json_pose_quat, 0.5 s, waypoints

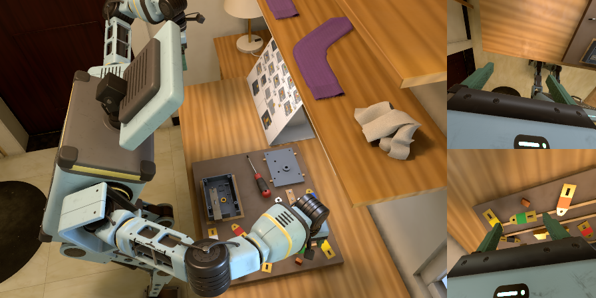R 605 -319 92, 0 0 -100, -100 0 0, 85. L 316 364 324, 0 0 -100, 0 -100 0, 110. Base. Camera 383 -764 1152, 2 63 -78, 99 -13 -7
{"right": {"position": [0.605, -0.319, 0.092], "rotation": [0.001, -0.705, 0.709, -0.001], "gripper": 0.085}, "left": {"position": [0.316, 0.364, 0.324], "rotation": [0.000, 1.000, 0.000, 0.000], "gripper": 0.110}, "base": [0.000, 0.000, 0.000]}

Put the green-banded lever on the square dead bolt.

{"right": {"position": [0.605, -0.315, 0.090], "rotation": [0.056, -0.700, 0.709, 0.062], "gripper": 0.078}, "left": {"position": [0.317, 0.364, 0.324]}}
